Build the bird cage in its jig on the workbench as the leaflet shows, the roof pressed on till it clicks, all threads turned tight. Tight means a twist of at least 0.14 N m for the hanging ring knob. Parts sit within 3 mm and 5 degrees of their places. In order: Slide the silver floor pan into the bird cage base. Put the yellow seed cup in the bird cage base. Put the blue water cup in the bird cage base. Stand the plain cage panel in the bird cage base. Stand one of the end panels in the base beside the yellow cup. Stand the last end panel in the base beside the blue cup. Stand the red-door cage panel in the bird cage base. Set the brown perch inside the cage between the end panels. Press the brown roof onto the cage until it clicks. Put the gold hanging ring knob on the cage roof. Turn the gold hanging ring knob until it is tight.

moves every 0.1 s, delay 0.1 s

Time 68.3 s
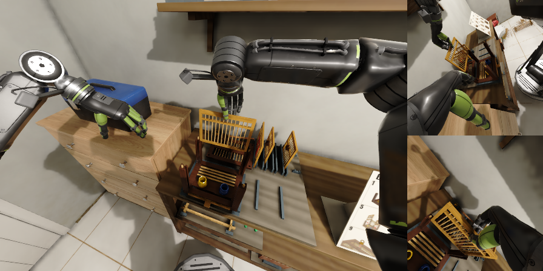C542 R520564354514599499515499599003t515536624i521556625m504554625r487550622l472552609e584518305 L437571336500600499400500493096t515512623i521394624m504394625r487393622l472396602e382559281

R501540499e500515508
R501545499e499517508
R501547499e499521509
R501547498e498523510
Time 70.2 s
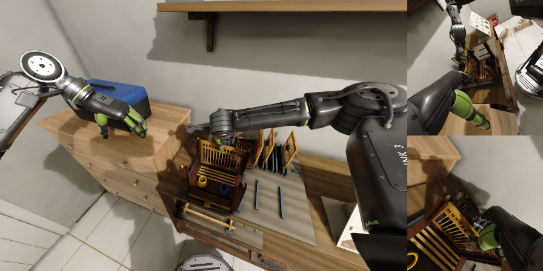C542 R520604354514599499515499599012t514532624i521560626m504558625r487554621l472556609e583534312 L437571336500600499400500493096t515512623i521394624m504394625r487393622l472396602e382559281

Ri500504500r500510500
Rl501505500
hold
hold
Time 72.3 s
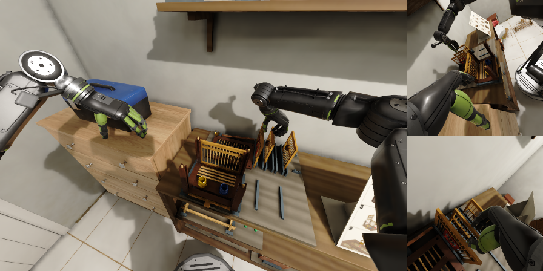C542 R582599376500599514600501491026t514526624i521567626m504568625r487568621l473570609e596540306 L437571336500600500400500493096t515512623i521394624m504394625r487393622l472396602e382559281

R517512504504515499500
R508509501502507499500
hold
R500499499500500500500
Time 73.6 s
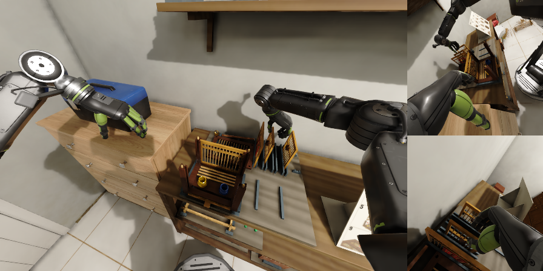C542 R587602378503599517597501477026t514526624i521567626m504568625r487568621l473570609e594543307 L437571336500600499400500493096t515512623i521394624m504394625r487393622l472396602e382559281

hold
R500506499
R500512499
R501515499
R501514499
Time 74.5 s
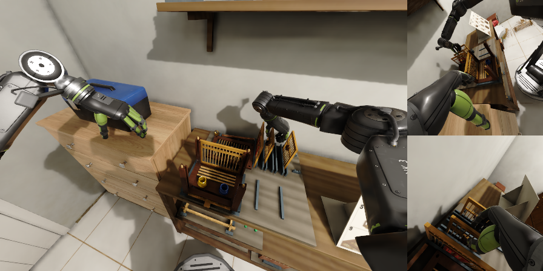C542 R587609377503599517597501477026t514526624i521567626m504568625r487568621l473570609e594546308 L437571336500600499400500493096t515512623i521394624m504394625r487393622l472396602e382559281

R501499499t501505500i500494500m500495500r500495500l500495500
hold
Ri500494500m500495500r500495500l500495500
Rt500504500i500494500m500495500r500495500l500496500
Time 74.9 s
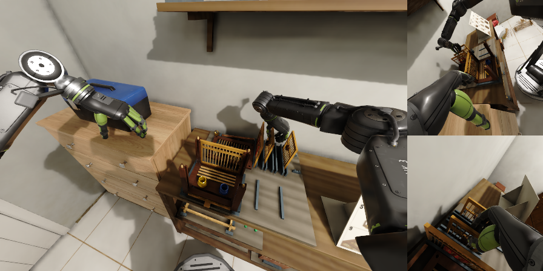C542 R587609378503599517597501477016t515531624i521562626m504563625r487563621l473565609e594546308 L437571336500600499400500493096t515512623i521394624m504394625r487393622l472396602e382559281

Ri500494500m500495500r500495500l500496500
Rt500503500i500494499m500495500r500495500l500496500
Rt500504500i500493499m500495500r500495500l500496500
Rt500504500i500494500m500495500r500495500l500495500
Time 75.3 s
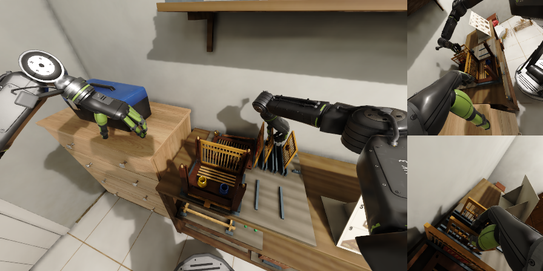C542 R587609378503599517597501477007t515533624i521555625m504557625r487557622l472560609e594546308 L437571336500600499400500493096t515512623i521394624m504394625r487393622l472396602e382559281

Rt500499500i500500499m500495500r500495500l500495500
R500499499t500502500i500497499m500499500r500493500l500493500
Rt500507498i500495498m500500499l500494500
Rt501512497i499494499m500499499
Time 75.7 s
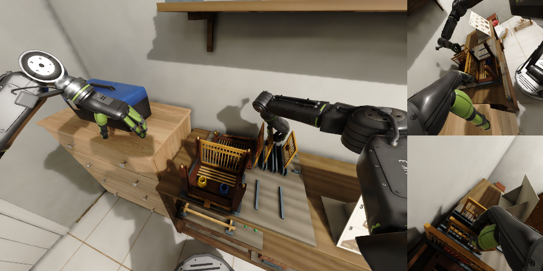C542 R587609378503599517597501477005t515533625i521554626m504554625r487550622l472552609e594546308 L437571336500600499400500493096t515512623i521394624m504394625r487393622l472396602e382559281

Rt501514496i499493498r501498499
Ri499493497r501497499
Ri500491497m501498499l500499500
Rt501513496
hold
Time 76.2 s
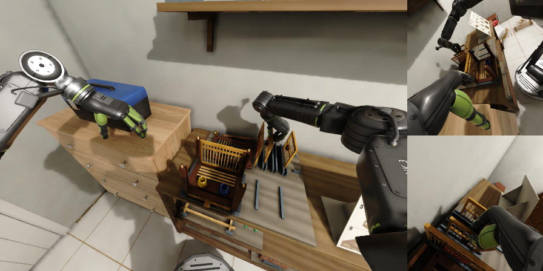C542 R587609378503599517597501477003t515534625i522553626m504553625r487550622l472550609e594546308 L437571336500600499400500493096t515512623i521394624m504394625r487393622l472396602e382559281

R500497499i499492497
R500485498
R498471496501498498500e501485498
R494460490503493493500e505478494
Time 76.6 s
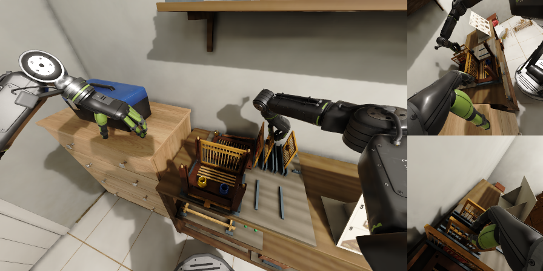C542 R586603377504598517598500478003t516534625i522554626m505553625r487550622l472550609e595543307 L437571336500600499400500493096t515512623i521394624m504394625r487393622l472396602e382559280

R489455483505489488500e507475491
R486454478507486486500e509475488
R484455477508484485500e509476487
R482460478507482487500e509479487
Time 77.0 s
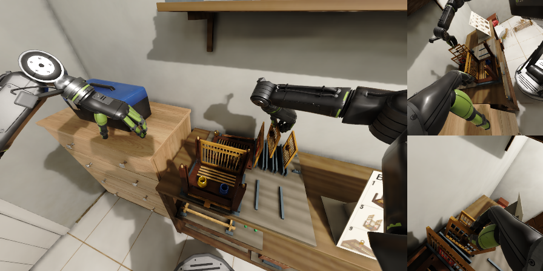C542 R581584369519594529598481498003t516534625i522554626m505553625r487550622l472550609e600532301 L437571336500600499400500493096t515512623i521394624m504394625r487393622l472396602e382559281

R479464480507479491500e509481486
R477470482505477494500
R476475483503477496500
R475479486502476498500
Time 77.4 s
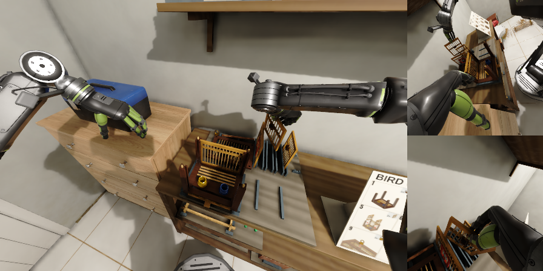C542 R573571363519589542592470524003t516534625i522554626m505553625r487550622l472550609e603526296 L437571336500600499400500493096t515512623i521394624m504394625r487393622l472396602e382559281

R475483489501475499500
R476487491499476500500e512496486
R476489491498476501500e511497486
R475491492497476501500e511500488
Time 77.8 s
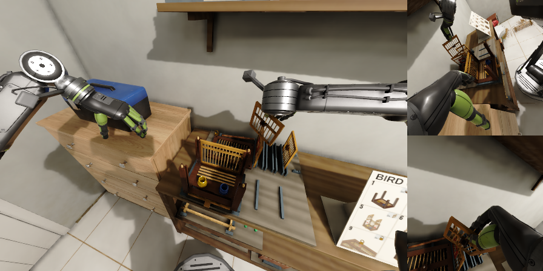C542 R561565359504589546577468555003t516535625i522554626m505553625r487549622l472550609e608523290 L437571336500600499400500493096t515512623i521394624m504394625r487393622l472396602e382559281

R475492493496475501500e509502490
R475492494496475500500e509502491
R474493494496475500500e506502493
R474493495497476500500r501496498
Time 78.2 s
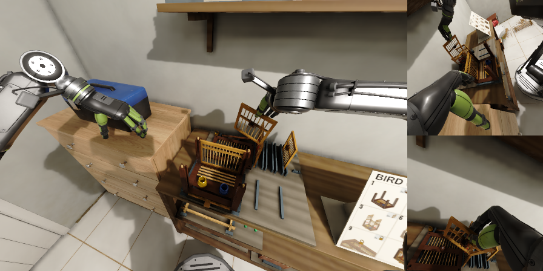C542 R549562356488591539552472581003t516535625i522554626m505553625r487549622l472550609e613524285 L437571336500600499400500493096t515512623i521394624m504394625r487393622l472396602e382559281

R474493495497476499500
R474493495496475499500
R474494494496475499500
R475494495497476498500m500499500r500498499
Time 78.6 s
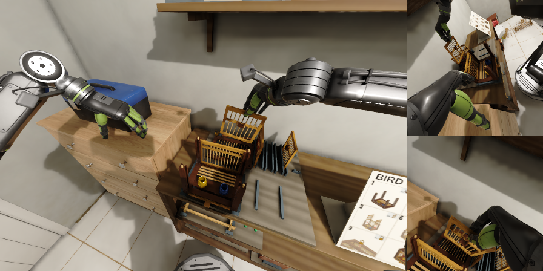C542 R536559354476594526514477596003t516534625i522554626m505553624r488549622l472550609e614525284 L437571336500600499400500493096t515512623i521394624m504394625r487393622l472396602e382559281

R474494495497476498500e495497504
R474494495497476498500e493496506
R474494495497476498500
R474495495497475497500
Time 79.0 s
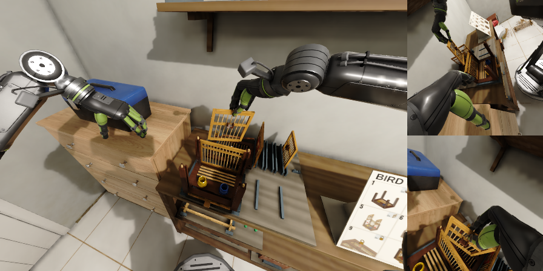C542 R525557352473595513482482597003t516534625i522554626m505553625r487549622l472550609e612524285 L437571336500600499400500493096t515512623i521394624m504394625r487393622l472396602e382559281

R474495495498475497500
R474496495498476497500
R474496495498476497500
R474496495498476497500
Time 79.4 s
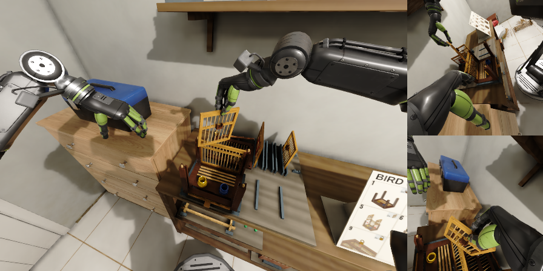C542 R514556350475597499447487584003t516534625i522554626m505553625r487549622l472550609e607524292 L437571336500600499400500493096t515512623i521394624m504394625r487393622l472396602e382559281

R474496495499475497500e477502520
R474496495499475496500
R474496494499476496500
R474497494500476496500
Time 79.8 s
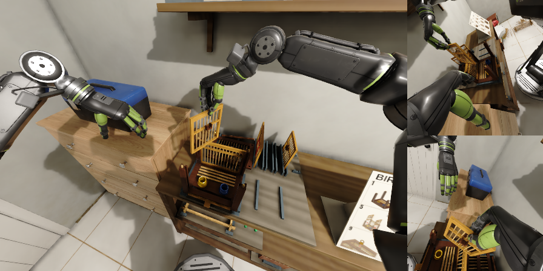C542 R501555347484598488417494555003t516534625i522554626m505553625r487549622l472550609e593526303 L437571336500600499400500493096t515512623i521394624m504394625r487393622l472396602e382559281

R475497495500476497500
R476498495500477497500
R478501495501480497500
R486507496501487498500
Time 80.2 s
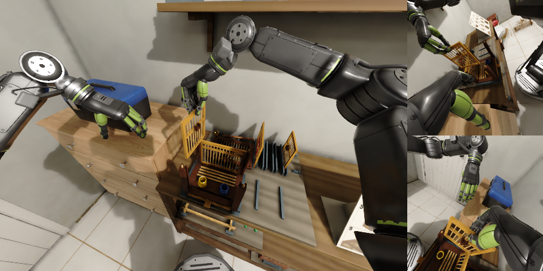C542 R492554346493599484404498528003t516534625i522554626m505553625r487549622l472550609e583528309 L437571336500600499400500493096t515512623i521394624m504394625r487393622l472396602e382559281

R494512497500493499500e489504505
R500509498
hold
hold
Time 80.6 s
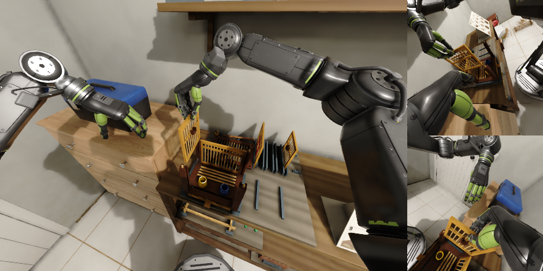C542 R489558345496599484402499519003t516534625i522554626m505553625r487549622l472550609e577529312 L437571336500600499400500493096t515512623i521394624m504394625r487393622l472396602e382559281

hold
hold
hold
hold
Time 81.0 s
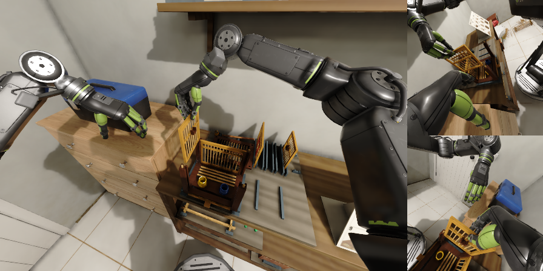C542 R489558345496599484402499519003t516534625i522554626m505553625r487549622l472550609e577529312 L437571336500600500400500493096t515512623i521394624m504394625r487393622l472396602e382559281

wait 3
R502499499
R503499499
hold
hold
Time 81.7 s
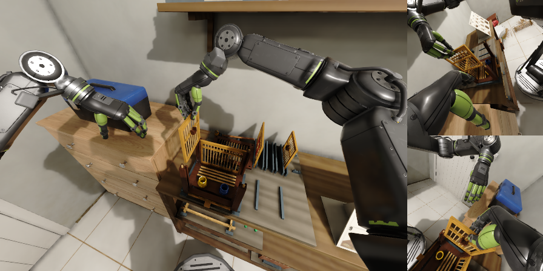C542 R489558345496599484402499519003t516534625i522554626m505553625r487549622l472550609e578529312 L437571336500600499400500493096t515512623i521394624m504394625r487393622l472396602e382559281

hold
R500503499500500501500
R498506500500501502500
R499506500500501502500
